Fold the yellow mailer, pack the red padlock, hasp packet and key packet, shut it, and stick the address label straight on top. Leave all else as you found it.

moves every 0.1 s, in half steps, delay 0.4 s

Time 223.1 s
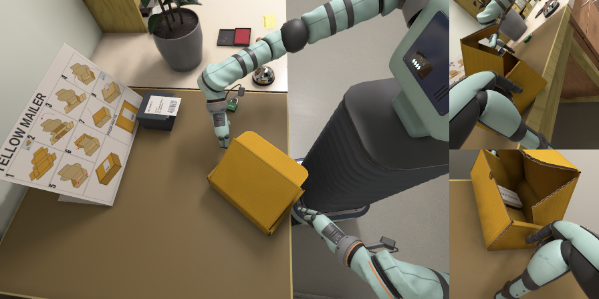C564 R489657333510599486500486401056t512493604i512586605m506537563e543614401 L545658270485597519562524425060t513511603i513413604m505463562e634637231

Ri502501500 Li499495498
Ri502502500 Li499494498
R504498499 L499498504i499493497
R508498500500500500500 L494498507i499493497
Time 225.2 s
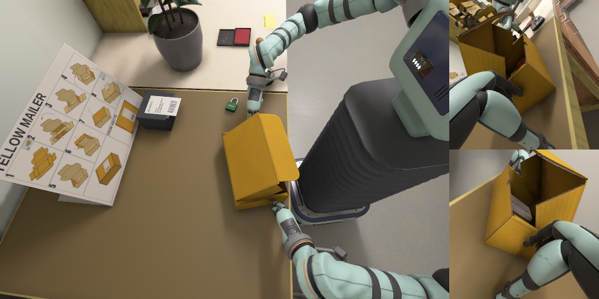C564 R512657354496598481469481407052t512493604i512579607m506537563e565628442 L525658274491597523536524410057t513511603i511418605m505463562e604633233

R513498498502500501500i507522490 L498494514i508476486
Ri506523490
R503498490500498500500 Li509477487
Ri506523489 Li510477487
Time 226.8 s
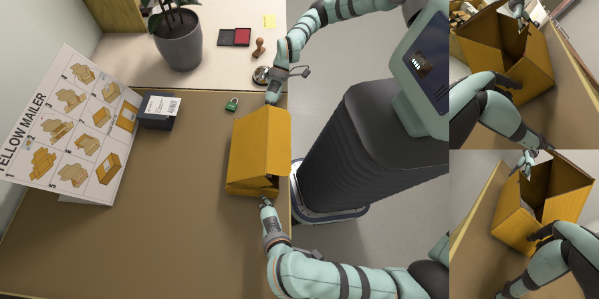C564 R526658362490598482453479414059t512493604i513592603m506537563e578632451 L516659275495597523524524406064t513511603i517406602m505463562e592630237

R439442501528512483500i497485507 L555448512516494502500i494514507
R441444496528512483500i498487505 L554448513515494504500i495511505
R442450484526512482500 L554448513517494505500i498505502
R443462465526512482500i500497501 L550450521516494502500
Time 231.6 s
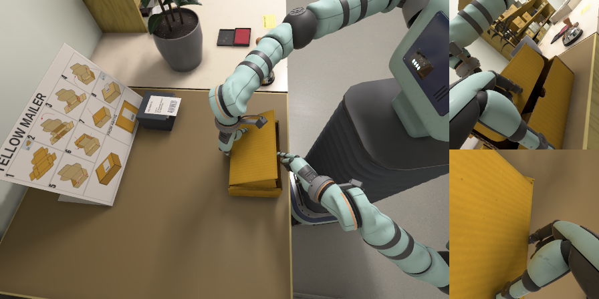C564 R497645327535585539443552437056t512493604i512586605m506537563e540595383 L532646306475590534555543428060t513511603i514412604m505463562e613644241

R507502506484506514500t501500500 L516510496
R507500504482504520500 L524490490e519498493
R509498505478502525500 L530476484e521492485
R509496505476500526500t502502501 L531470480i500498499
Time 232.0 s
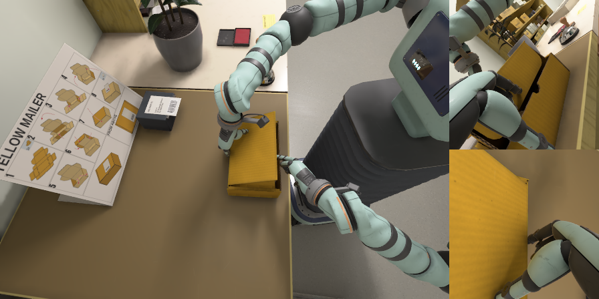C564 R497646327532590530435544438056t512493604i513585605m506537563e539597389 L532650305475590535553543427060t513511603i512412604m505463562e615644242

R509496505476500526500 L530470475i501502501
R509500507475500528500t502502501i499501500 L526472468i502503501
R509502507475502528500 L524476459
R507502506476504526500 L520478452
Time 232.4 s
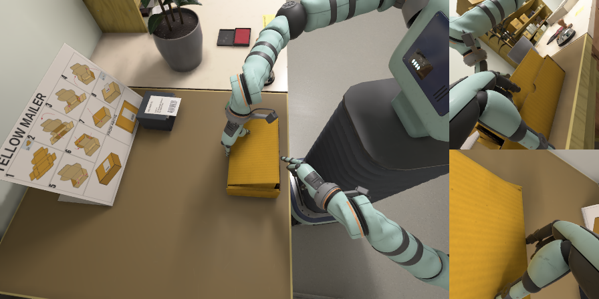C564 R497647327520596519429527435057t512492604i514585605m506537563e538601400 L537649303475590534553543427062t513511603i511408603m505463562e619644240

R507506506479504521500t502502501 L515482456
R505512505488502513500t503503501 L506490479e509492492
L501496496
Rt506503501
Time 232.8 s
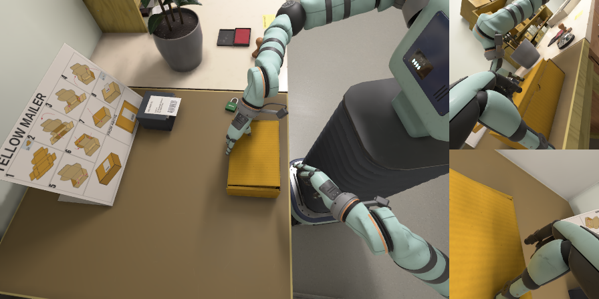C564 R498646327500600501425501433056t512492604i513584605m506537563e541608412 L542643295475591534553543427061t513511603i513411604m505463562e625639233

hold
Rt507503501
L501496504
Rt507504502
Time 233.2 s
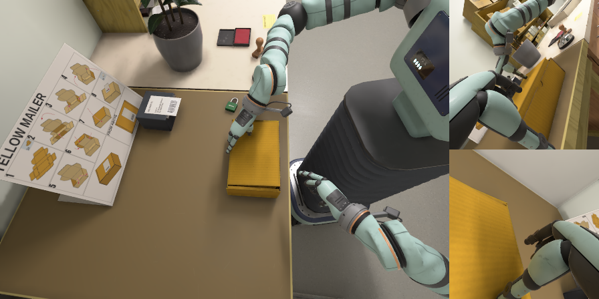C564 R499644327492599493425489435056t510492604i513584605m506537563e543611416 L544641289475590534553543427061t513511603i513411603m505463562e628636230

L499496504
Rt508504501
R501516504495502505500
hold
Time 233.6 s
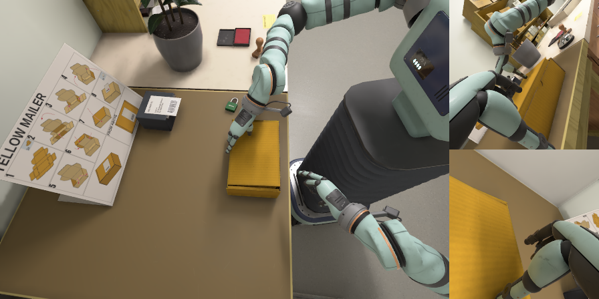C564 R498644327492599493425490435056t511492604i513584605m506537563e543610416 L544641290475591534553543427061t513511603i513411603m505463562e628636230

R503518503t508505502
hold
hold
Rt508505501
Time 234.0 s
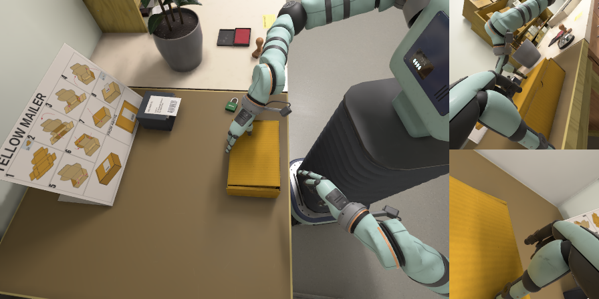C564 R498644327492599493425490435056t512492604i513584605m506537563e543611416 L544641290475591534553542427061t513511603i513411603m505463562e628636230

hold
Rt509505501
hold
hold
Rt509505501
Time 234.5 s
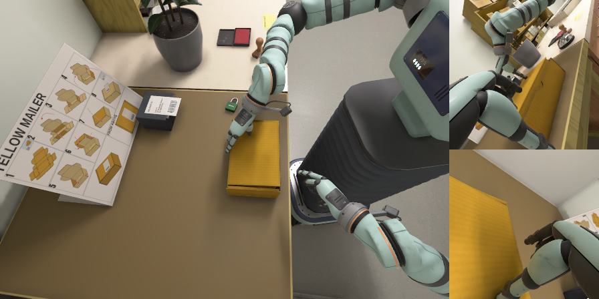C564 R498644327492599493425490435055t511493604i513584605m506537563e543611416 L544641290475591534553542427061t513511603i513411603m505463562e628636230

hold
hold
Rt509506501
hold
Rt510505501
Rt510504500
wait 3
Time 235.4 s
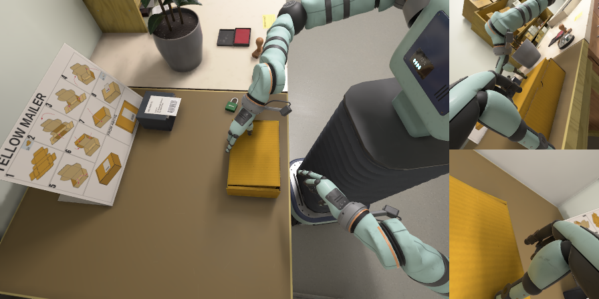C564 R498644328492599493425490435055t512493604i513584605m506537563e543611416 L544641290475591534553542427061t513511603i513411603m505463562e628636230

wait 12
Rt509503500
Rt508503500
hold
R501510498
R499500498t507504501
R499490498
R498480499t502503500
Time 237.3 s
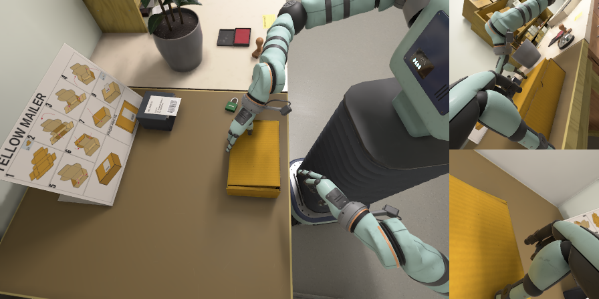C564 R498644328493599493425490434055t513493603i513584605m506537563e543610416 L544641290475591534553542427061t513511603i513411603m505463562e628636230

R501466525497494503500t496499501 L497500489498506499500
R508458559497482503500t494497501 L487506471494516498500
R517466580497476503500t495497500 L481510463493520496500
R523482586497476503500 L477512462495522496500
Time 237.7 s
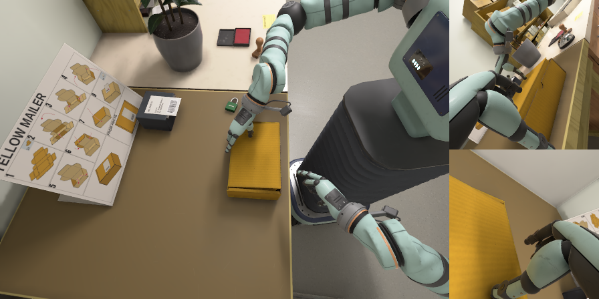C564 R498643327491599492425488435052t519496604i513584605m506537563e543611416 L544641290475591534554542427061t513511603i513411603m505463562e628636230

R530496585498476501500 L477512462494522498500
R535504583496476501500t499499500 L477512462492520498500
R539508582495476503500 L476510466492520500500
R539512582495476503500 L476510476491520504500
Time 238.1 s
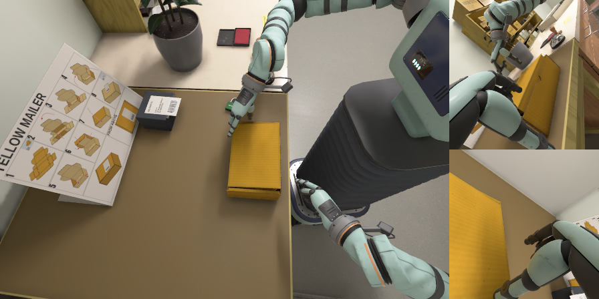C564 R500636339490599489434485426054t514494604i513584605m506537563e545607428 L541643283481592534545539420061t513511603i513411603m505463562e624633227

R546516573497474503500 L473510486490520505500
R551522560498474508500e557504556 L471510492490518507500
R559532535499476512500e553516540 L472510496491518510500
R567538507500478515500e541526522 L471512500490518512500
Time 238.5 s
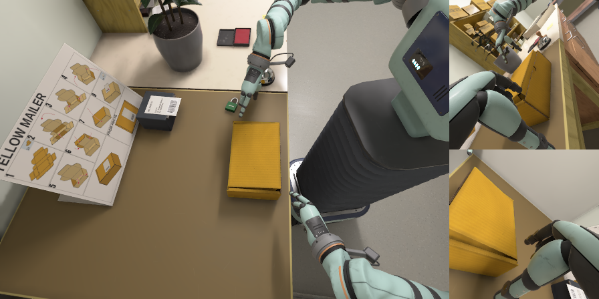C564 R508638357490598484449481416055t513493604i513584605m506537563e554606447 L535646275487594532532535412061t513511603i513411603m505463562e616629225

R569542491501480517500 L471510500490516512500
R569542484503482518500 L471512500491516510500
R549528489502486513500 L481506501491512508500
L493500502
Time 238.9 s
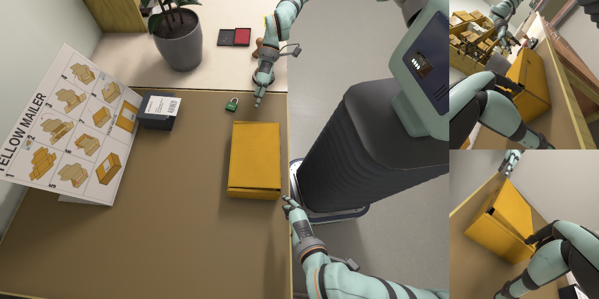C564 R519644367486597480466477409055t513493604i513584605m506537563e567606460 L528649273485595528516530406061t513511603i513411603m505463562e607628227

R506500500
hold
hold
hold
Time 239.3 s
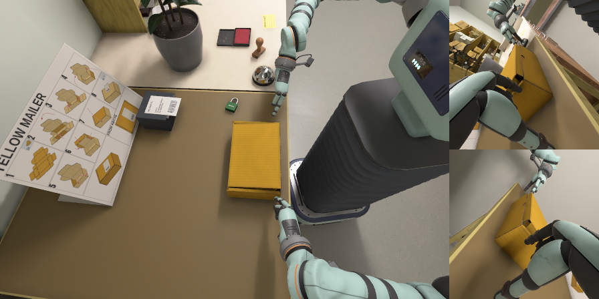C564 R530651365477595480480475405055t513493604i513584605m506537563e574613462 L523652273482595524504525403061t513511603i513411603m505463562e600627230

R500498500
L504498499
R501498498
L502498499
R502498501
hold
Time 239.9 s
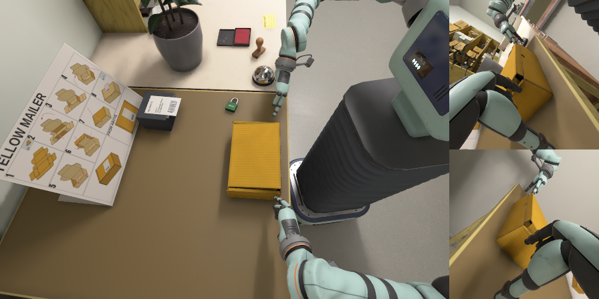C564 R530651365478595480480475405055t513493604i513584605m506537563e574613462 L523652273481595524505525403061t513511603i513411603m505463562e600627230

hold
hold
hold
R497488489496500501500 L496490507504500501500
R493480475493500502500 L490484514508502502500
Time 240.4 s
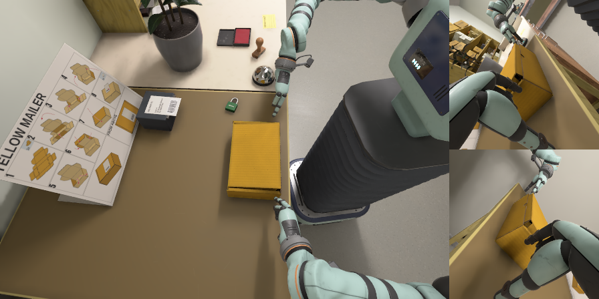C564 R530651364478595480480475405055t513493604i513584605m506537563e574613462 L523652273481595524505525403061t513511603i513411603m505463562e600627230

R492486469 L493490519
R496494470498500501500 L500498523
R500498477 L505498520
R502496486 L504496514
R500488494 L502488509
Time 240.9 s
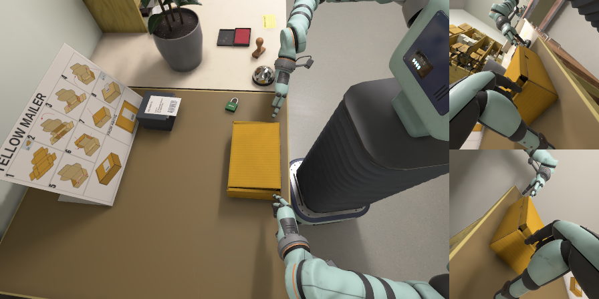C564 R529649361477595477480472406055t513493604i513584605m506537563e572614460 L521650275481594527504528404061t513511603i513411603m505463562e599627231

R499478498 L501480504
R498474499i500505499 L499476502i500497499
R499476502 L498476501i500496499
R500484508i500506498 L499484496
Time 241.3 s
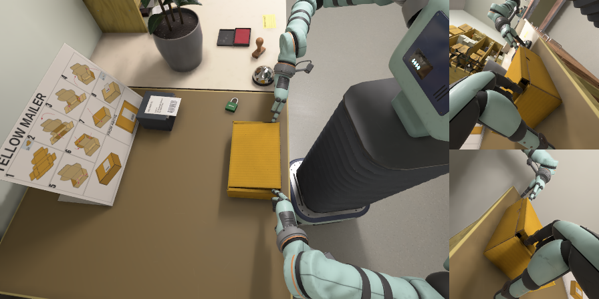C564 R528649356477594476480472406055t513493604i513582606m506537563e570617456 L522650278481594527504528404060t513511603i513413604m505463562e598628232

R502496515i500507498 L501496488i500495498
R508512523i500504499 L502510478
R511524528502500499500i500499500 L504522472498500499500i500499500e505510504
R512538518i500497501 L507538481i500501501
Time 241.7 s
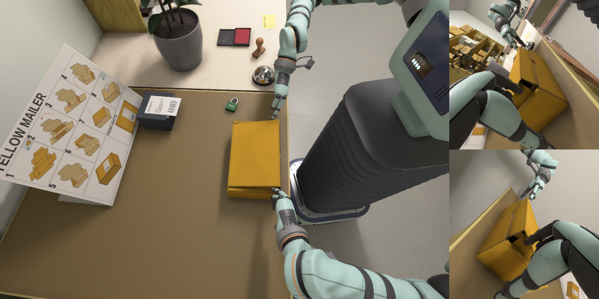C564 R528644356477594476480471406055t513493604i513583606m506537563e568615457 L521646278481594527504528404060t513511603i513413604m505463562e597626231

R512550503502502499500 L512550495496500499500
R511556497504502499500 L512554501496498499500
R511552497 L512552503496498501500
R509530498502500501500 L508530502
